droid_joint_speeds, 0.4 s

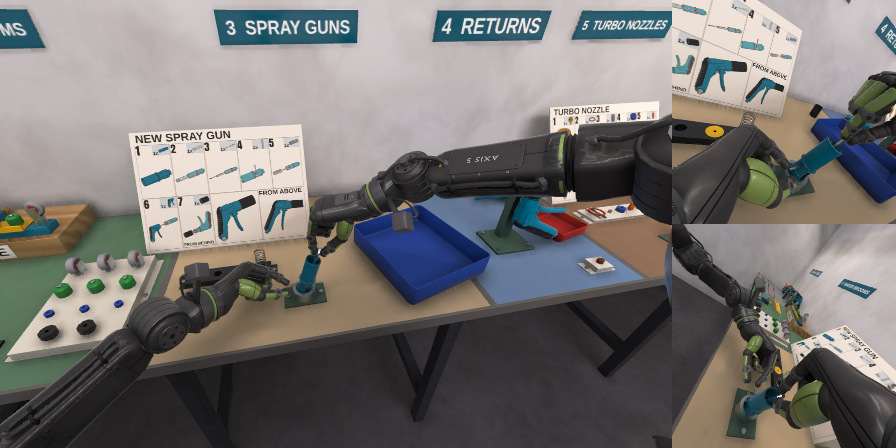R joints 119 35 -132 89 -7 31 105, 537 -72 914, 10 29 -95, 27 91 30, 0, tips 15 38 124, 16 55 126, 7 45 63, -10 43 56, -22 41 51. L joints 39 35 -49 103 54 -33 70, 532 6 833, 1 -89 -45, -100 0 -2, 3, tips 15 -34 124, 16 -60 125, 6 -44 74, -10 -40 66, -21 -39 59. Torso joints 298. Base. Head -11 35. Camera 109 -17 1283, 80 -16 -58, -20 -98 0

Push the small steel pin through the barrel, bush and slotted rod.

[0.00, 0.00, 0.00, 0.00, 0.00, 0.00, 0.00, 1.00, 0.000, 0.000, 0.000, 0.000, 0.000, 0.000, 0.000, 0.000, 0.000, 0.000, 0.000, 0.000, 0.000, 0.000, 0.000, -0.05, 0.00, 0.01, 0.03, -0.05, 0.01, 0.02, 0.97, 0.000, 0.000, 0.000, 0.000, 0.000, 0.000, 0.000, 0.000, 0.000, 0.000, 0.000, 0.000, 0.000, 0.000, 0.000, 0.000, 0.000, 0.000, 0.000, 0.00, 0.00]
